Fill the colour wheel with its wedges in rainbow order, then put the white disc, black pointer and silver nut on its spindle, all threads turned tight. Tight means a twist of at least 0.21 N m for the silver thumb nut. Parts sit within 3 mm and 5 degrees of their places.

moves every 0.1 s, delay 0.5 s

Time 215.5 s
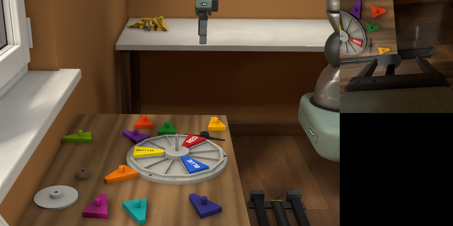C521 R529592625500600500503500600110e603497589

hold
B500505500
B500517500
B500532500
B500545500
B500552499
B500552499
B500545500
B500533500
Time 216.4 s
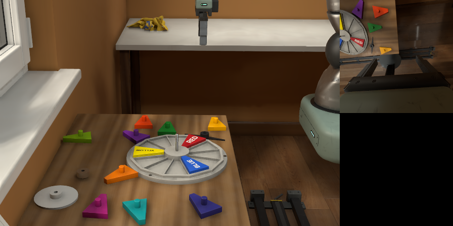C521 R529592621500600500503500600110e603497586

B500518500
hold
hold
hold
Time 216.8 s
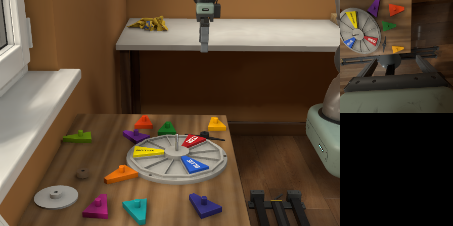C521 R528592596500600500503500600110e602497560

hold
hold
R492507502500495500460
R482515505500489500460
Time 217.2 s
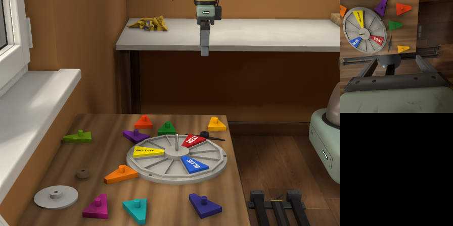C521 R528592592500600500503500600110e602497555

R471526508500481500460
R465534509500472500461
R460540510500467500500
R458543511500465500500
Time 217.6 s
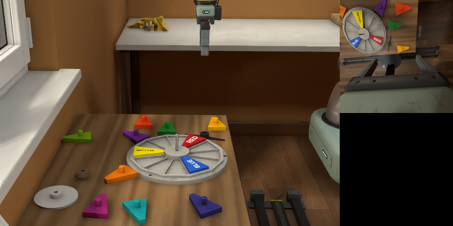C521 R527593592500600500502500600109e602497555

R459545511500464501500
R459546510500463501500
R461546510500465501500
R464546510500468501500
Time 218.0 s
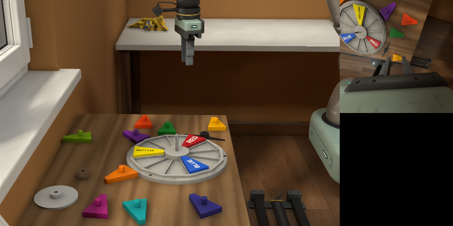C521 R512608596501600500462500592031e582505560

R471542508501473501500
R479535505501480501500
R487526503500488501500
R494518502500495500500
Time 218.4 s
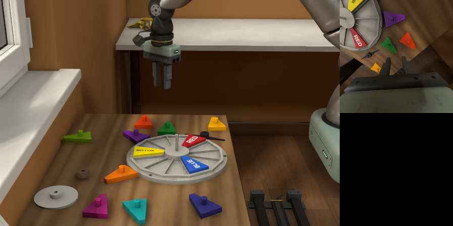C521 R494628601501600499419501559031e563520570

R498509501500498500500
hold
R500500500
hold
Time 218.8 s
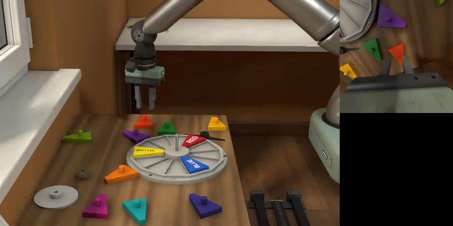C521 R484644603500600500405500531031e553534577

R500501499
R501506499
R502511499
R501513500
R500512500
